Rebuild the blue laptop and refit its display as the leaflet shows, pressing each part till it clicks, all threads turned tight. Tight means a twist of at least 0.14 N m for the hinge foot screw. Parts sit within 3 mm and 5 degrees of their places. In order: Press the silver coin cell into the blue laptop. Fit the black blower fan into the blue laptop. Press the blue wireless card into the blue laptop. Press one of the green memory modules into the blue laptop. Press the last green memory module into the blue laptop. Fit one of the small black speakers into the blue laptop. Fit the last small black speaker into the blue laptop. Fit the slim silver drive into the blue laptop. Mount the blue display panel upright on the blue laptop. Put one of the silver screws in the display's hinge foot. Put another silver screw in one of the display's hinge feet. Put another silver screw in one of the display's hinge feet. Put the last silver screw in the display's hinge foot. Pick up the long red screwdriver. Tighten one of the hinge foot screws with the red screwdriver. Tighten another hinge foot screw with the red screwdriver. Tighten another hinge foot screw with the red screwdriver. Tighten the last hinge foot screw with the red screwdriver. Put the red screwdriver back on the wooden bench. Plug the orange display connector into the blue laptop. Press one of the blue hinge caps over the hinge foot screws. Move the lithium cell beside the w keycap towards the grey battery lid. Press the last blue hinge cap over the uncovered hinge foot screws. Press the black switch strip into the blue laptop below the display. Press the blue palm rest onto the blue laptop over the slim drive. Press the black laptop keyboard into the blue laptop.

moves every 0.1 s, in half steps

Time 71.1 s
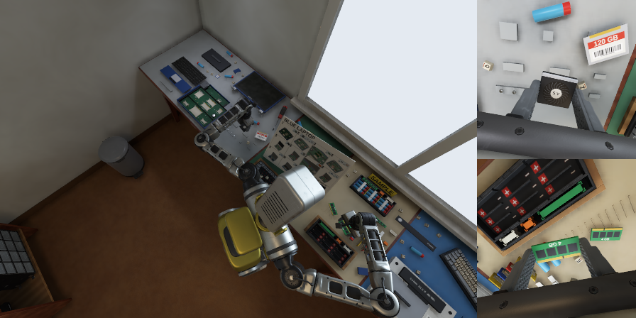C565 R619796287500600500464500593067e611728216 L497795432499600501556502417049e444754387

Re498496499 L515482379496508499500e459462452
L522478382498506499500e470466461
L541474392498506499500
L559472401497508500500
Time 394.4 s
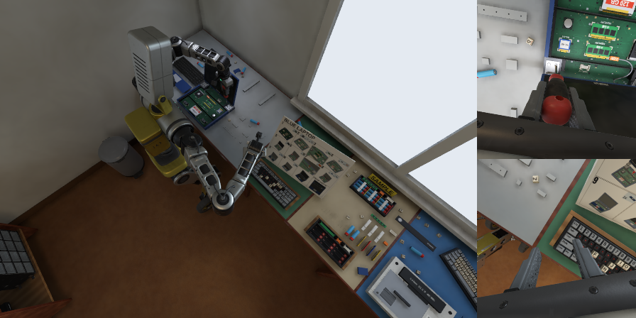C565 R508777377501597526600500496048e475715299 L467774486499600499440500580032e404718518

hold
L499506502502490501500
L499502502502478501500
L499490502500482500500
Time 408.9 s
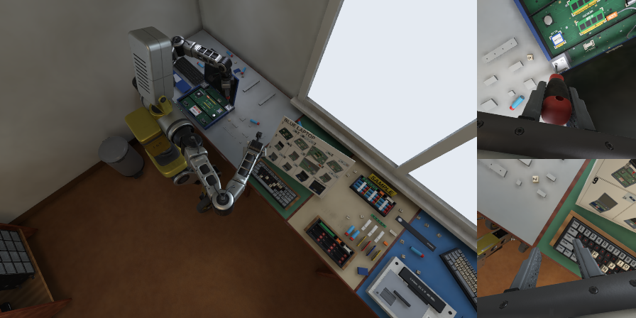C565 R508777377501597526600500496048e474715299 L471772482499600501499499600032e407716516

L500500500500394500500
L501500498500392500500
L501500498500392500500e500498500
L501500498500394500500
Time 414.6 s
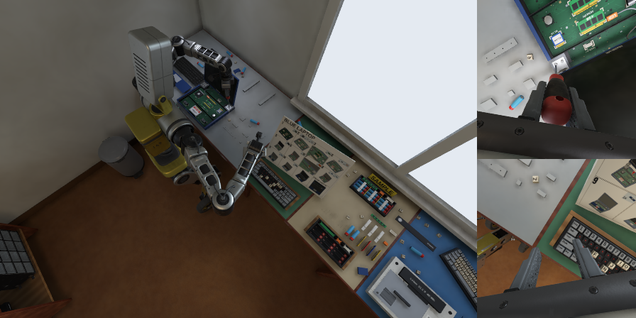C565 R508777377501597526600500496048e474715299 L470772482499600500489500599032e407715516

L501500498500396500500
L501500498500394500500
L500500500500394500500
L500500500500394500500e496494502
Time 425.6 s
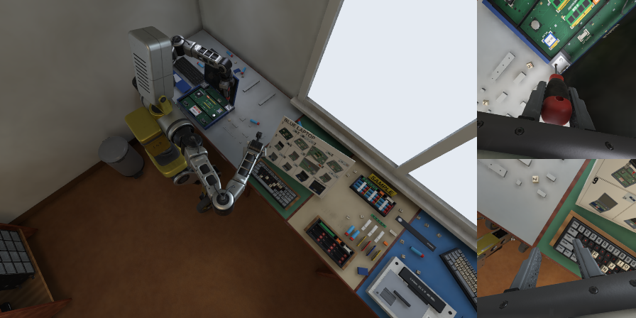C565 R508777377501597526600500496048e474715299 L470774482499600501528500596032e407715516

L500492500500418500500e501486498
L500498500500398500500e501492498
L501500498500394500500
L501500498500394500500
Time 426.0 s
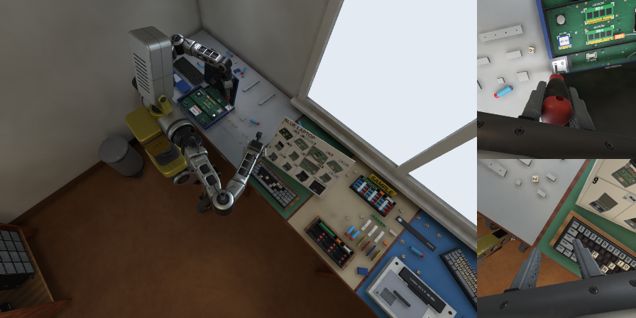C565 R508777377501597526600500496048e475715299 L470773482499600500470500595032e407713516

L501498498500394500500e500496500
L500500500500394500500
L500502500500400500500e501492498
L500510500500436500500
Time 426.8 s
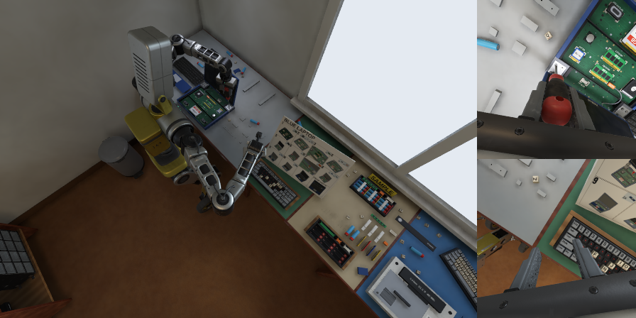C565 R508777377501597526600500496048e475715299 L471774482499600499415500553032e407713516

L499508502500588500500e500500500
L499508502500556500500e500498500
L499508502500524500500
hold
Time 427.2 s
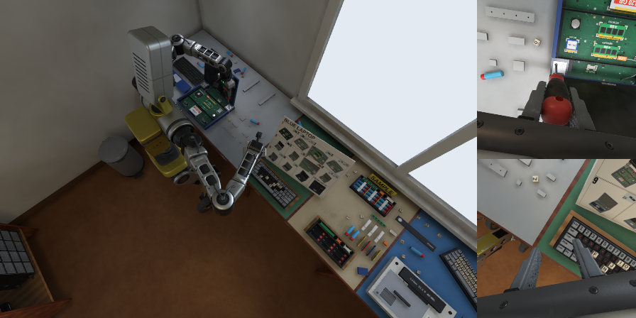C565 R508777377501597526600500496048e475715299 L471774482499600499441500581032e407713516

hold
R490498522507494501503 L498506499502492501490
R478496549516488500500 L498502499502480501500
R466494575523484500500 L497490500499484502500
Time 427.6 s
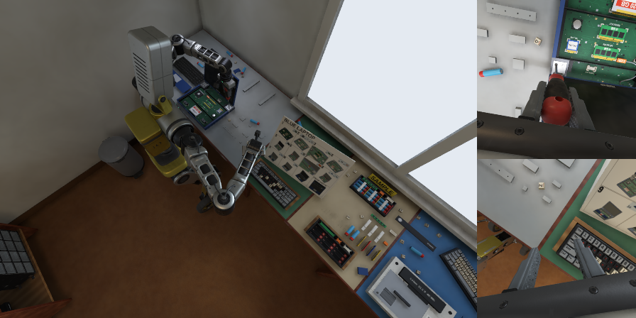C565 R506777382499595531600501500051e476715300 L471774482499600500436500577031e407713515

R456490590527480501500 L499476502499494502500
R451488599532476502500 L500460500
R450488604533474503500 L500452497502498501500
R448488604533474506500 L497456495501486498500
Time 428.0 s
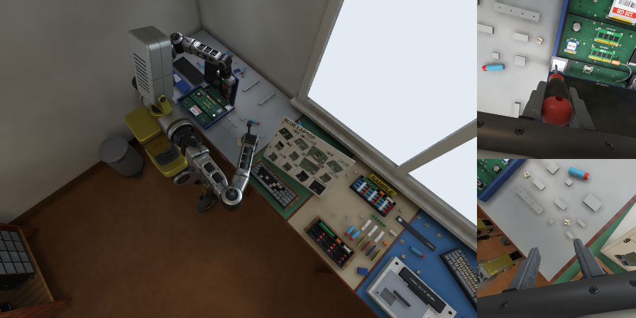C565 R496774402491586550599500517051e484719305 L470767482499600499434499575031e407710515

R446488603533476506500 L496468492504472495500
R446488603532476508500 L496480492507456495500
R447486601532476511500 L496488492509442495500e502478494
R447486601531476512500e552532567 L495492493509436495500e503476493
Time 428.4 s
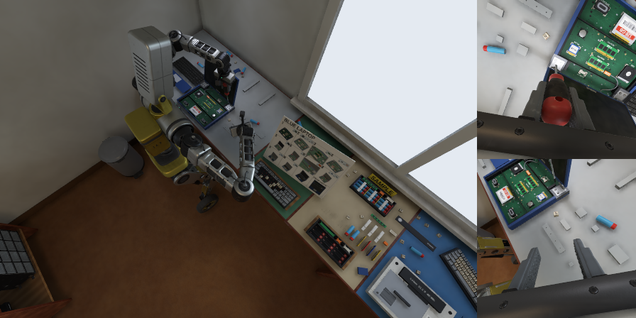C565 R485772422478573564594500533051e495725316 L470762480501600503417499556031e407706515

R447486598531476512500e548534574 L492494491509434495500e506480492
R447484598530476514500e543540581 L490494490510432497500e512482489
R448486597530476517500e537548586 L490494490511432499500e518482484
R453488588526478516500 L490494490513432500500e519484482
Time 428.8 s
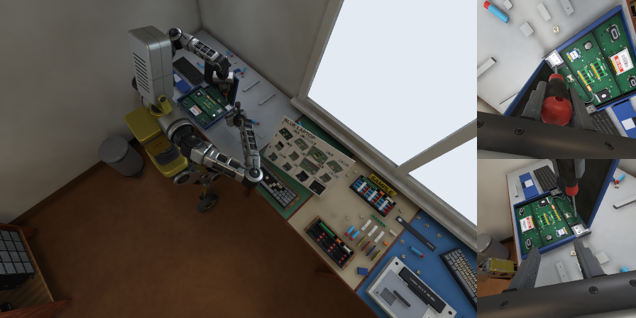C565 R472769446456552573586501551051e504734334 L468761478500599513400499504031e409702512

R459488574523482513500 L489494488512432502500e521484481
R469490555517486511500 L487494487510432503500e521486481
R480494538511490509500 L486496489510432503500e522488479
R491496521 L485496490511434506500e518488481
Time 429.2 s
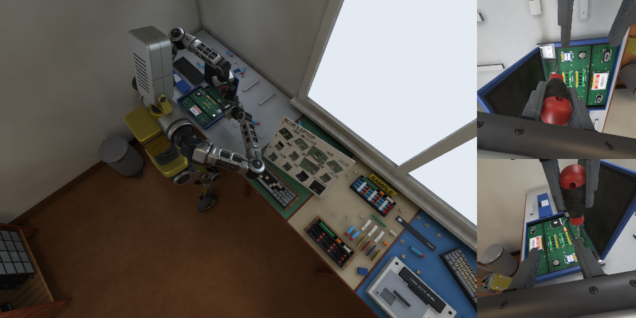C565 R465767458443538573579500561051e506742347 L465760476490598519411499455031e413699508

L485496490509434507500e517490482
L485500490509432507500
L483502492508432509500
L483504492505432509500
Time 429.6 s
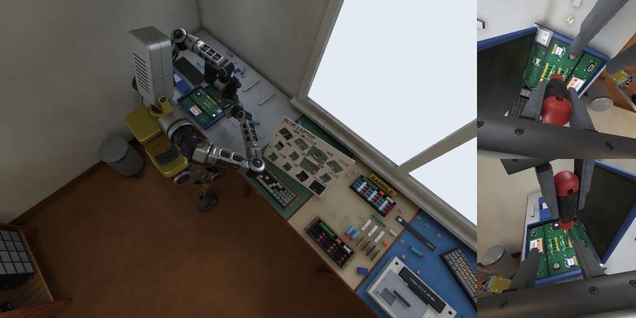C565 R465766459443538573579500561051e506743347 L462760474475596516443499418031e416698505

L482504493505432509500
L485504493504434511500e501500498
L487504494503434512500
L488504493501432511500
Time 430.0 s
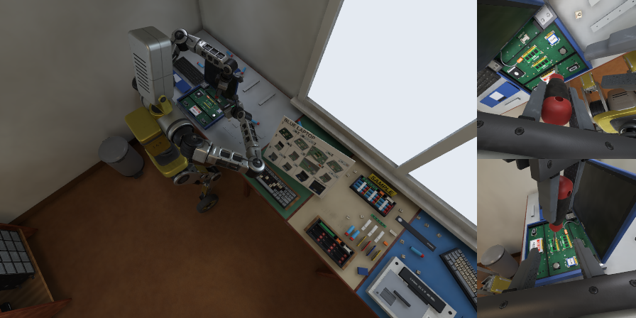C565 R465766459443538573579501561051e506743347 L459761472462593503489499401031e417699505

L488504493501432511500
L489504494498434512500
L492506494496434512500e479506519
L492506494494432511500
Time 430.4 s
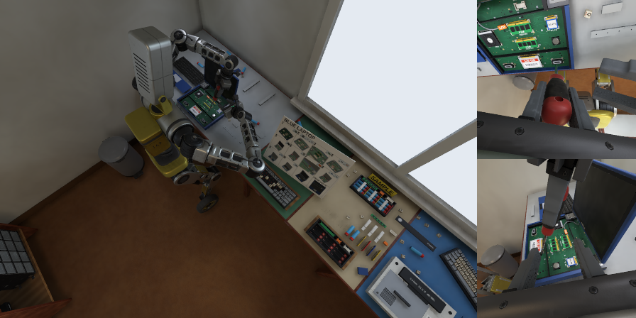C565 R465766459443538573579501561051e506743347 L456762471458589482538499408031e414701509

L494504495495432509500
L494506495493434509500
L497506495491434508500e456508529
L497506495491434508500
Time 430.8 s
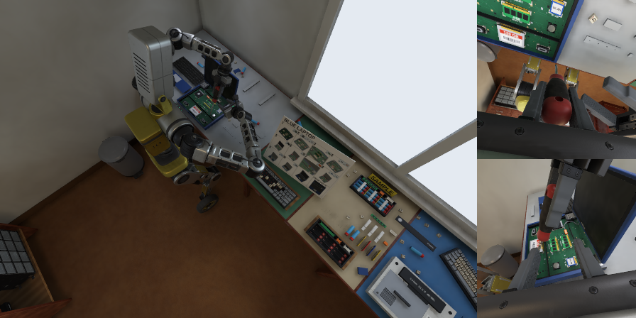C565 R465766459443538573579501561051e506743347 L455763470467585458578499437031e406703515

L498506496491434505500
L498508499489432504500
L497508500489432504500e432506528
L499508502488434503500e430502523
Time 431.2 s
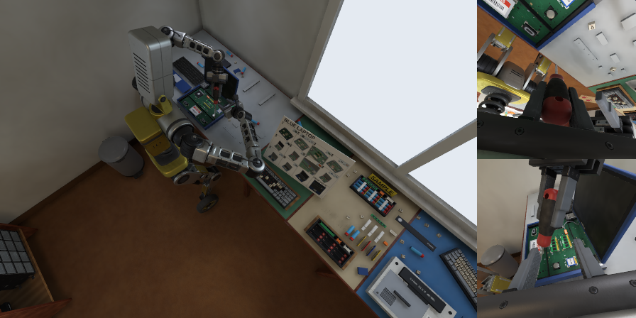C565 R465766459443538573579501561051e506743347 L455765469490580441599499483031e392705521

L500506503487434500500
L501508506488434498500
L501508506490438500500
L502506507491446498500
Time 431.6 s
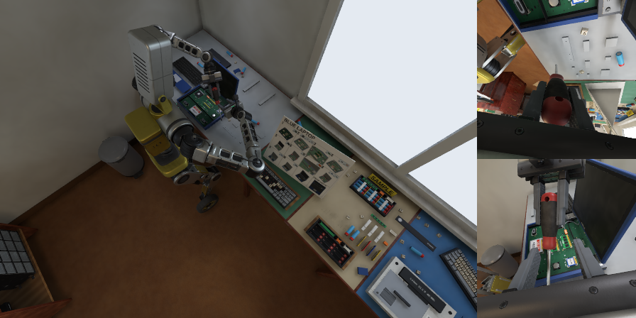C565 R465766459443538573579501561051e506743347 L455766470521575437595500531031e377706525

L502506507493454497500
L501504506495464496500e462492500
L500502503495474496500
L500502503497482498500
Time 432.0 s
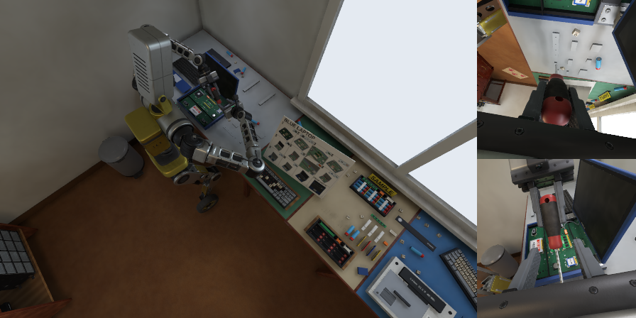C565 R465766459443538573579501561051e506743347 L455767471540571442583499556031e368706525

L500502503497486500500
hold
L500500500500498500500
hold
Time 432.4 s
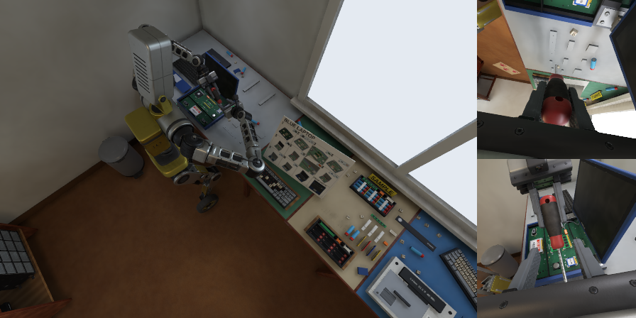C565 R465766459443538573579501561051e506743347 L455768472544570444579500562031e367705525

hold
R486510514501498498500
R475518528
R471520536
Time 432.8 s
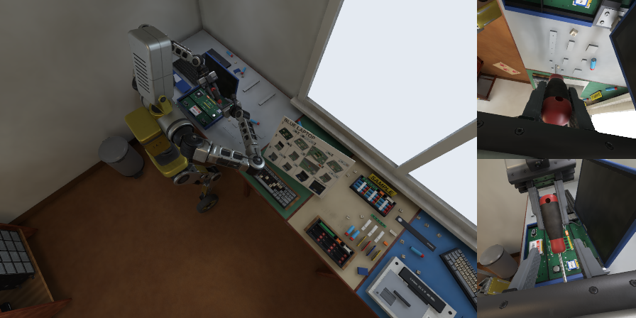C565 R461769463443538573578500562051e507744351 L455768472544570444579500562031e367705525

R475518534501500498500
R475516531
R478514528
R486510517
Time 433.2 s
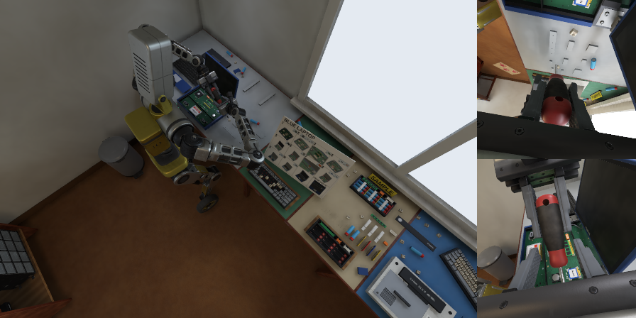C565 R456772469443538573578499562051e507746359 L455768472544570444579500561031e367705525

R495504506
hold
hold
R500500500500500500460
R500500500500500500460
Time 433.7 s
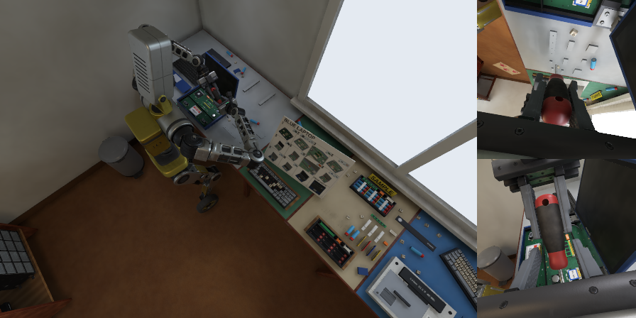C565 R456772470443538573579499562033e507747360 L455768472544570444579500561031e367705525

R500500500500500500467
hold
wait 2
L500500500500500500517
hold
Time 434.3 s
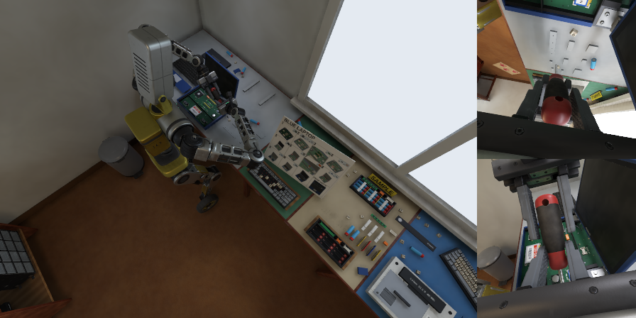C565 R456772470443538573578499562027e507747360 L455768472544570444579500561048e367705525

hold
R500498500
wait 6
R517502491497504500500 L494490508
R547508476493508497500 L481470523
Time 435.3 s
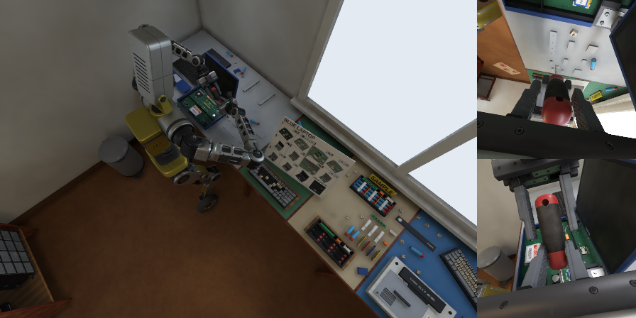C565 R458773469444538573579499561027e507746359 L455767472544570444579500561048e366705525

R577512467488516496500e505472453 L471454536
R603518470484522495500e505466455 L468446541
R616524483480530489500 L461454548
R606526502482538483500 L458468556
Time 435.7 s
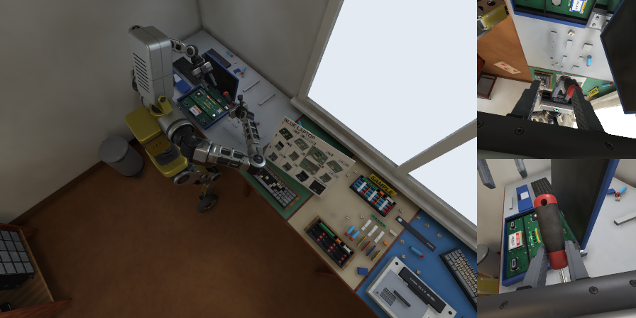C565 R475776464454547576586502551027e508740350 L449758479544570444579500562048e353706523

R595524522483546479500 L456482555
R590522538483548479500 L463492547
R588522547482548478500 L473498537
R594528549479552478500 L485500522
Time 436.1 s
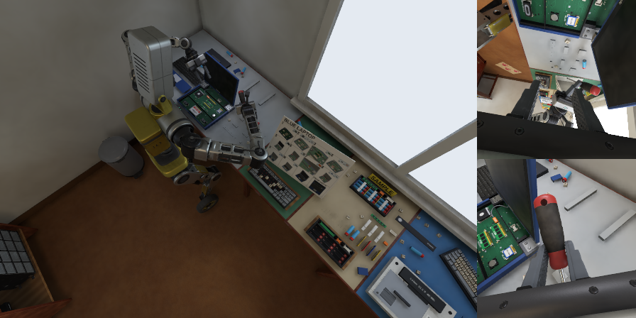C565 R497782470492563577598491517027e510734357 L440755491544570444579500561048e343710521

R602526548478554483500
R602528536478550490500
R600528519478542498500
R606528502481536508500
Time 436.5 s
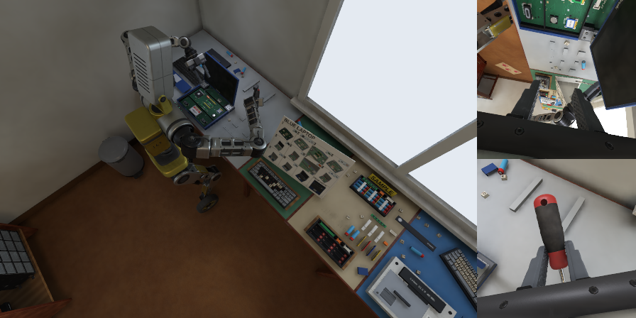C565 R519788478523574563597483484027e510737372 L439755492544570444579500561048e343711521

R610530491485530516500
R611532479487528520500
R611530471488526518500e495496529
R607528468489526520500
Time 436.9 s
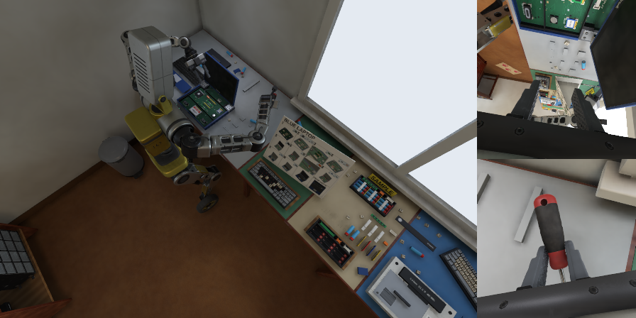C565 R542794474525583549593493465027e508736379 L439755492544570444579500561048e343711521

R599530469491524518500
R564544477496516512500
R530552488498508503500
R510536497
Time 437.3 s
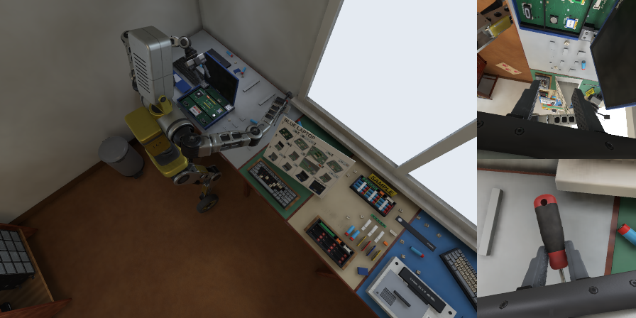C565 R557801470522587543589500455027e505740388 L439755492544570444579500561048e343711521

R503512500
R501500498500500500500
hold
hold
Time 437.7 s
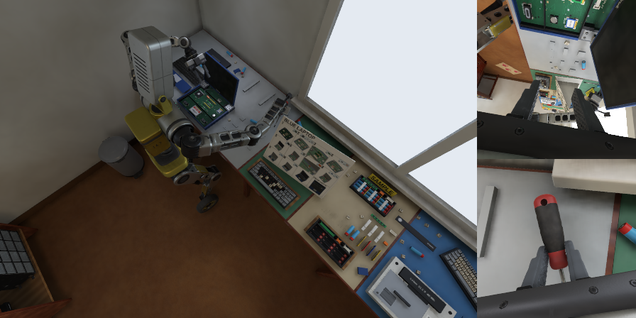C565 R557804470523588543589499454027e505740389 L439755492544570444579500561048e343711521

R499520502499500502500
R499540502499502502500
R499544502499502502500
R502532501
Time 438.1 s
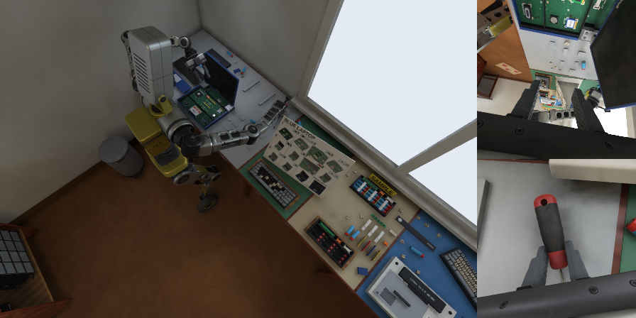C565 R557811470522588542588500453027e502743392 L439755492544570444579500561048e343711521

R499524502
R500516500
R500512500
R500512500
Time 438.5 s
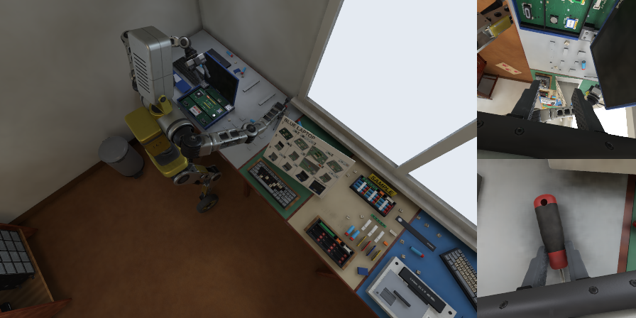C565 R557815470522588542588500453027e500745395 L439755492544570444579500561048e343711521

R500508500
R500504500
hold
hold
R500504500499500502517 L498508503503506502491
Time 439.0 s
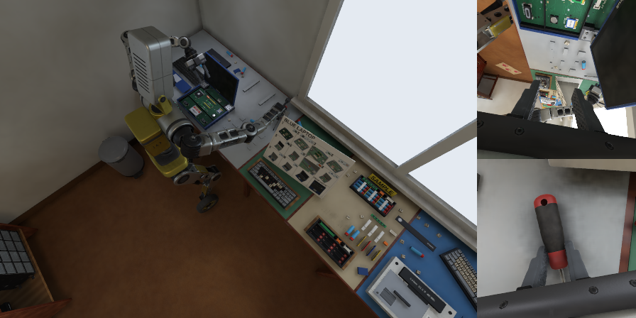C565 R557816470522588542588500453027e500746396 L439755492544570444579500561048e343711521

L495514506508516506500
L491522508514524508500e531476507
L488528508520532511500e539476508
L484536513527542511500e549476509
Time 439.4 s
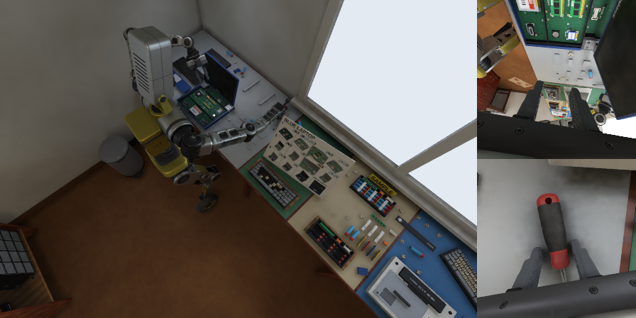C565 R557816470522589541588500453044e499746397 L437759493530578445588499547039e349707522

L482544516533550513500e557478509
L482546519537554512500e556480507
R500498500 L483546522537554509500e550484504
R500486500 L484546523537554504500e540484501
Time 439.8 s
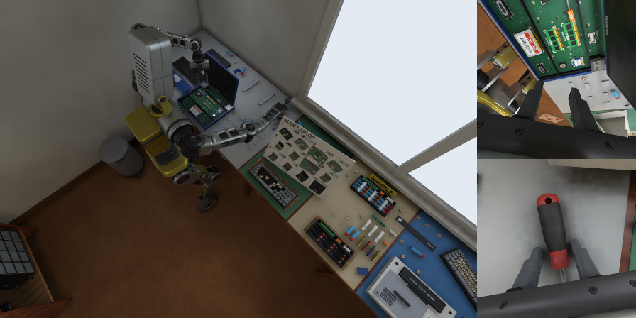C565 R557816470522589541588500453044e499746396 L434767497507590458599499515039e360703524

R500468500 L486544524537556499500e529498502
R500446500 L488544524538556494500e517512504
R498432503 L491544524537556492500
R490438513e517466485 L493542522536554487500
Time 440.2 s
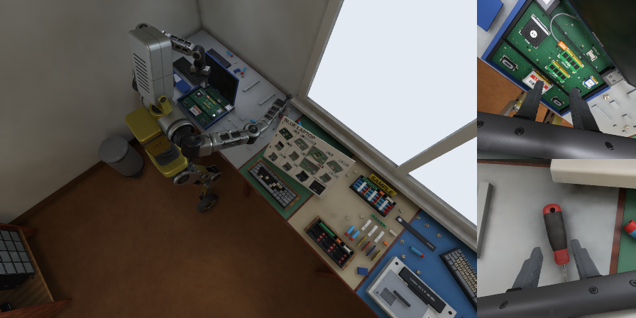C565 R557806470522589541588500453044e503741391 L431778503496599487595500469039e365704524

R484454520e508470499 L493540522532552485500e488518503
R486476517 L494538521529548482500e473530504
L498532516524542483500
L500524513520534485500
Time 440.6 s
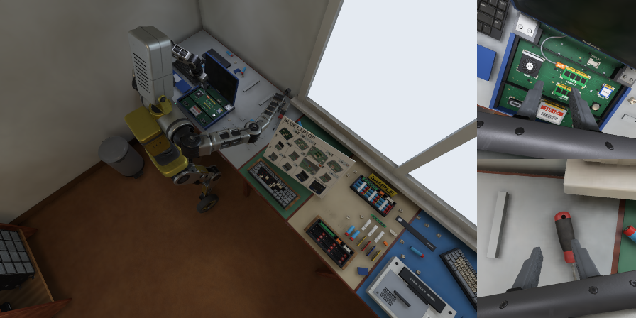C565 R555800473522589541588500453044e504737391 L429786507507599509578500437039e361708525

L500520510514528488500
R500500500 L499514507509520492500e480522499
L501508506505512494500e483522499
L500504503504506495500
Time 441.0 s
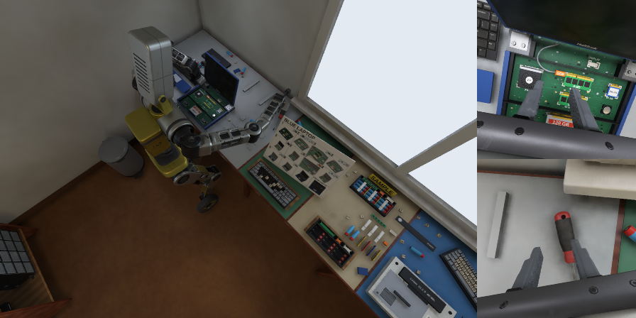C565 R555800473521589541588500453044e505737391 L429789508516598515567500426039e357712525

hold
hold
hold
L507530501503498510500
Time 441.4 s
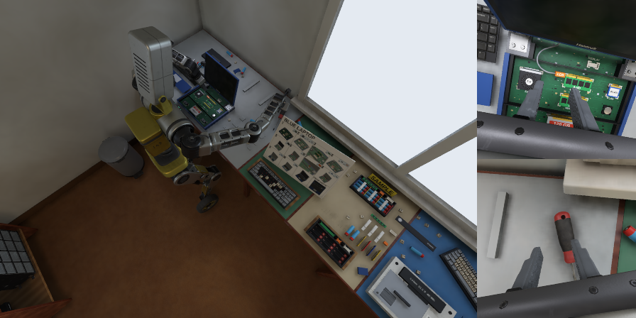C565 R555800473522589541588500453044e505737391 L429790508517597515566500425039e356713525

L516558500505498519500
L518572499506498525500
L517568501507498523500
L510560500506500515500
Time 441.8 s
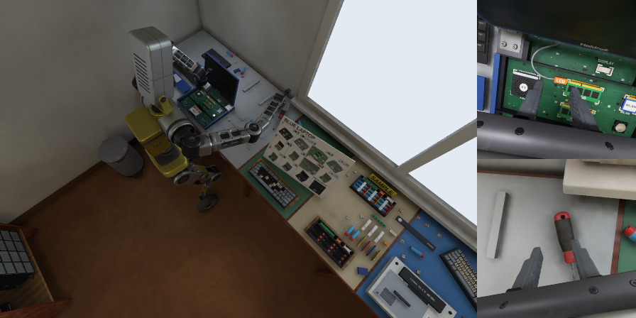C565 R555800473522589541588500453044e505737391 L433803509501598519566514426039e375716526

L504552498
L500540500
L500528500
L500514500
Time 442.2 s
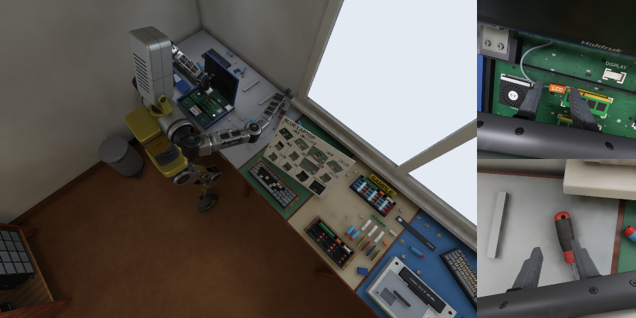C565 R555800473522589541588500453044e505737391 L433812509499598521566516426039e379721525

hold
hold
L500504500500500500461
Le506496499
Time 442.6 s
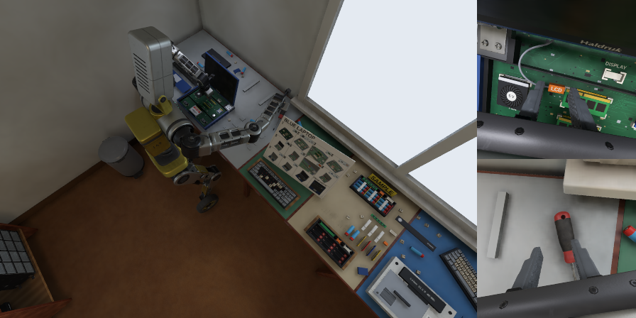C565 R555800473522589541588500453044e505737391 L434812508499598521566516426023e380721525

hold
hold
hold
hold
L500486500
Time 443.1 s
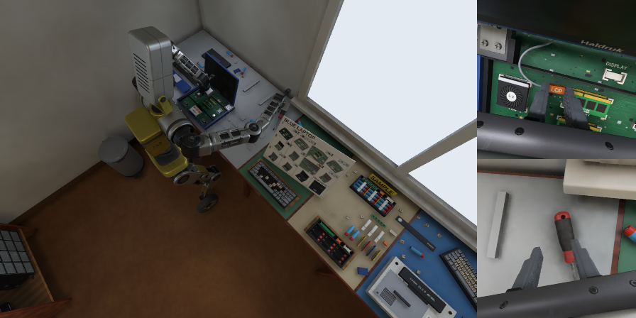C565 R555800473522589541588500453044e505737391 L434813508499598521566516426023e380720525

L500468500
L506446499
L514436496498500499500
L544448484492500491500
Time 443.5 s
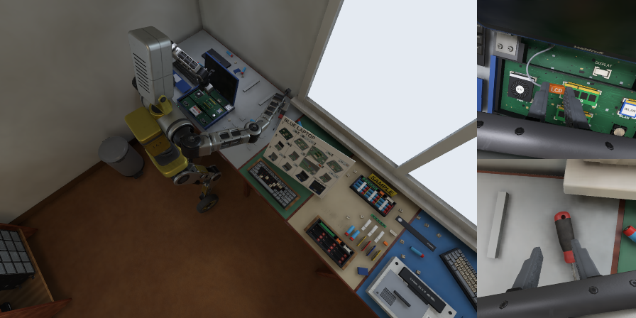C565 R555800473522589541588500453044e505737391 L435803508500598520566516426023e378716526

L571470472485500480500e521490496
L582494468483500476500
L574512472485500478500
L548532482490500487500
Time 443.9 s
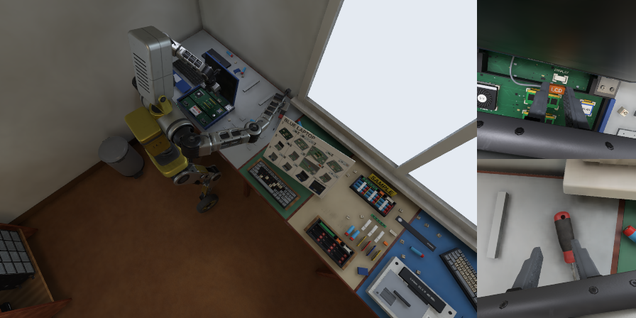C565 R555800473522589541588500453044e504737391 L452801502515598509567496426023e383716525

L521542493
L504530498
hold
hold
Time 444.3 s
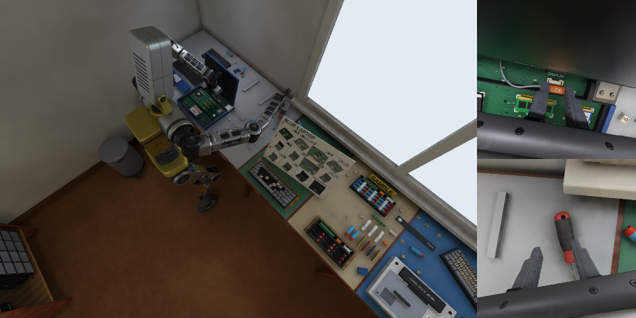C565 R555800473522589541588500453044e504737391 L453806501516598508567495426023e386720524

L499500502
hold
hold
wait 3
L500514500498500499500
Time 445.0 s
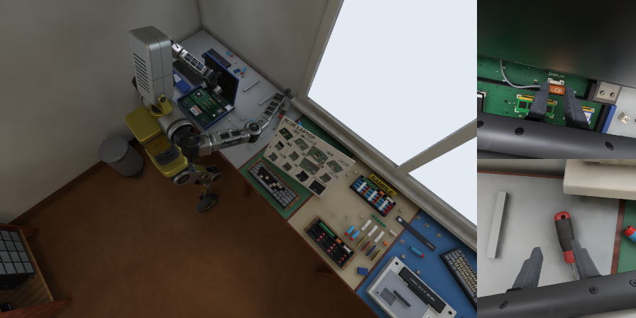C565 R555800473522589541588500453044e504737391 L453806501516598508567495426023e385720524

L500526500500502497500
L500526500
L501518498
L502512501
